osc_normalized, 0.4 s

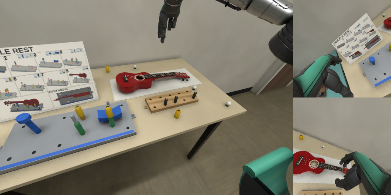R 649 -293 311, -1 1 -100, 93 -36 -1, 46, tips 15 17 125, 24 78 125, 6 78 125, -10 40 66, -21 39 59. L 448 419 325, 0 -1 -100, -100 0 0, 96, tips 15 12 123, 21 -106 124, 4 -106 125, -13 -107 122, -28 -104 102. Base. Head -20 36. Camera 140 -30 472, 68 -28 -68, -34 -94 5

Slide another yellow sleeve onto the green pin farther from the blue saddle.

[0.001, -0.002, 0.000, 0.000, 0.000, 0.000, 0.04, 0.000, 0.000, 0.000, 0.000, 0.000, 0.000, 0.000, 0.000, 0.000, 0.000, 0.000, 0.000, 0.000, 0.000, 0.000, 0.000, 0.000, 0.000, 0.000, 0.000, 0.000, -1.00, 0.000, 0.000, 0.000, 0.000, 0.000, 0.000, 0.000, 0.000, 0.000, 0.000, 0.000, 0.000, 0.000, 0.000, 0.000, 0.160, 0.073, 0.095, 0.000, 0.000]
